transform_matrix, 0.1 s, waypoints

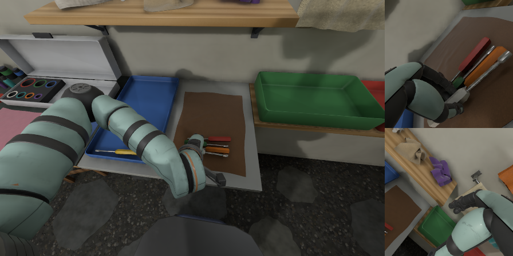R 330 -96 545, 0 0 -100, 100 0 0, 81, tips 13 -10 103, 18 89 104, 3 90 105. L 402 38 26, 14 0 -99, -99 -1 -14, 13, tips 13 -26 104, 18 -51 105, 4 -53 105. Base. Head 9 41. Camera 212 12 455, 54 11 -83, 14 -99 -4
right matrix: -0.001 1.000 -0.003 0.330 1.000 0.001 0.000 -0.096 0.000 -0.003 -1.000 0.545; gripper: 0.081; thumb: 0.013 -0.010 0.103; index: 0.018 0.089 0.104; middle: 0.003 0.090 0.105
left matrix: 0.008 -0.990 0.138 0.402 -1.000 -0.007 0.003 0.038 -0.002 -0.138 -0.990 0.026; gripper: 0.013; thumb: 0.013 -0.026 0.104; index: 0.018 -0.051 0.105; middle: 0.004 -0.053 0.105
base: 0.000 0.000 0.000
head: 0.149 0.719

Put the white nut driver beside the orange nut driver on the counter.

right matrix: -0.001 1.000 -0.002 0.330 1.000 0.001 0.000 -0.096 0.000 -0.002 -1.000 0.544
left matrix: -0.001 -0.990 0.144 0.402 -1.000 0.001 -0.001 0.037 0.001 -0.144 -0.990 0.026; gripper: 0.016; thumb: 0.013 -0.025 0.104; index: 0.019 -0.052 0.105; middle: 0.004 -0.054 0.105
head: 0.147 0.720
